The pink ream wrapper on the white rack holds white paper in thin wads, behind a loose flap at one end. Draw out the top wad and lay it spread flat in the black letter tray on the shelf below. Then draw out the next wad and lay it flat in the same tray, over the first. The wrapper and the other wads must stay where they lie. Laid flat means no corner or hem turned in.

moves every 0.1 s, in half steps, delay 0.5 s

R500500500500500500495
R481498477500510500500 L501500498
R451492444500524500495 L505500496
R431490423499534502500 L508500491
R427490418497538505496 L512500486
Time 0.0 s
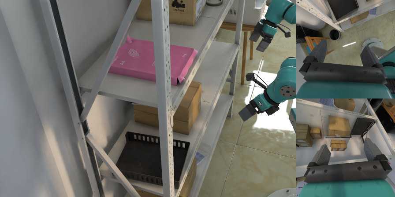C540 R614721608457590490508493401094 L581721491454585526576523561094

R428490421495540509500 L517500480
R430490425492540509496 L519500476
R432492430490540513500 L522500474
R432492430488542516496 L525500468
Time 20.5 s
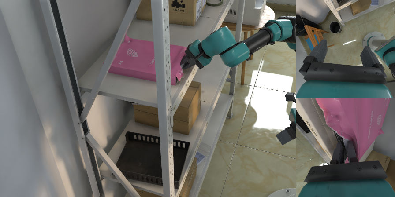C540 R525701548432567529438426526014 L607721461454585526576523561094

hold
hold
R502506497504500509500
R504506498510500519500
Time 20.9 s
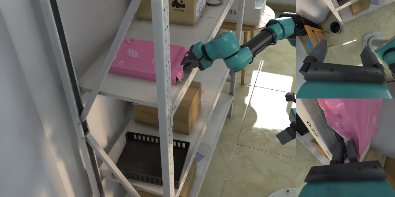C540 R525701548427561530443421524014 L607721461454585526576523561094

R505506496510498522500
R505506496507498520500
R503504495505498515500
R502502497504500509486
R498496499503500506500
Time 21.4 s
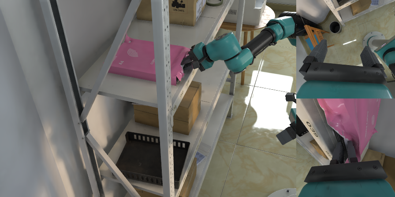C540 R525701548424557532448418522014 L607721461454585526576523561094

R497490501502500508500
R498488499505500512500
R498488499506498513500
R501490498505498515500
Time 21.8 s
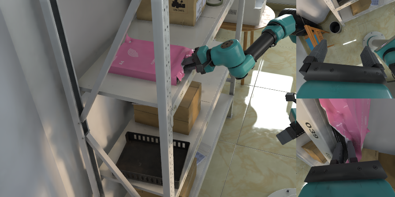C540 R526701547417544535459410517014 L607721461454585526576523561094

R503492499505500515500
R503494499
hold
hold
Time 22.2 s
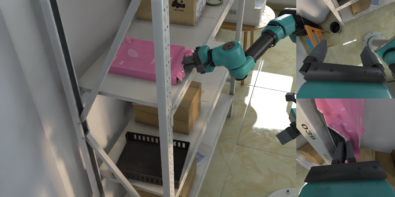C540 R525699547415537536466407514009 L607721461454585526576523561094

hold
hold
hold
hold
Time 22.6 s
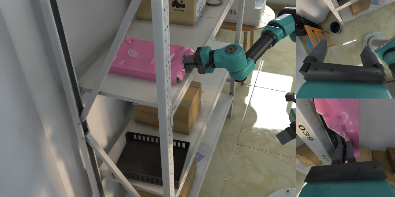C540 R526697547412530537472405511009 L607721461454585526576523561094

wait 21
R501502498494500487510
R501506498488500472507
R503508499487500467500
R502510501487500467500
R503508499487500467500
R501508498487502467500
R502506501486502469500
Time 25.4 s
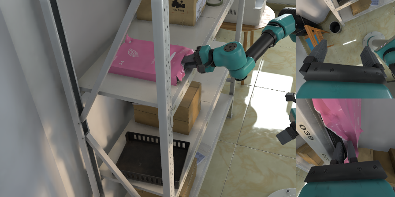C540 R526698547414537536466407515018 L607721461454585526576523561094

R500508500488500472500
R502504501494500483500
hold
hold
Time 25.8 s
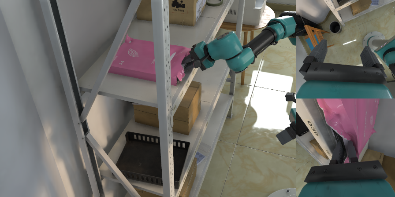C540 R526700547427561531444421523016 L607721461454585526576523561094

R498502499500500500500
hold
hold
R496498502
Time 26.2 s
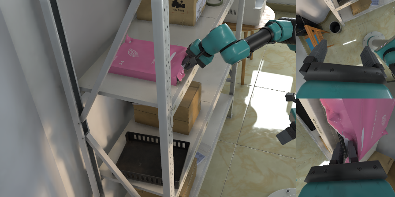C540 R527701547438574526431433528016 L607721461454585526576523561094

R494494503500500500484
R495492501499500502500
R497492501501500505500
R500494500505500512500
R501500498509500517500
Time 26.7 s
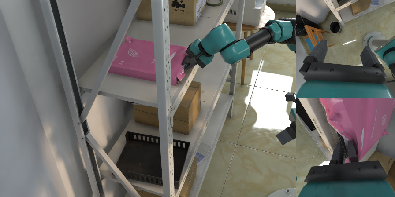C540 R527701547438574526431433528016 L607721461454585526576523561094

R501498498511500525500
R504494498512500530500
R504494498513500533500
R505494496513498533500
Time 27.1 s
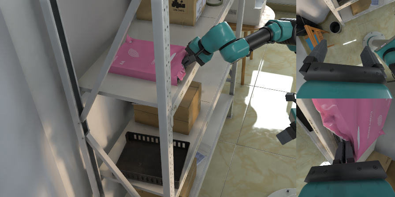C540 R525698547436572527434430528005 L607721461454585526576523561094

R505496496515498534500
R506496497513498533500
R504498498509498521500
hold
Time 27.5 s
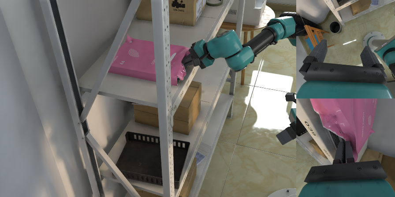C540 R526697547423555533449417521005 L607721461454585526576523561094

R501500498
hold
R504500498
R515498495501500505500
